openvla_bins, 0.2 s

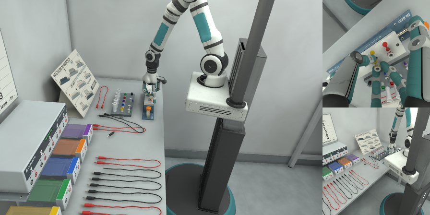R -72 -87 1502, -10 84 53, -100 -8 -6, 13, tips 0 -14 146, 94 -30 143, 9 12 146, -9 12 146, -96 -31 142. Base. Camera 843, 9 -84 -53

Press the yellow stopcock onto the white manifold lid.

129 130 129 128 128 128 0 128 128 128 128 128 128 128 128 128 128 128 128 129 129 129 128 128 128
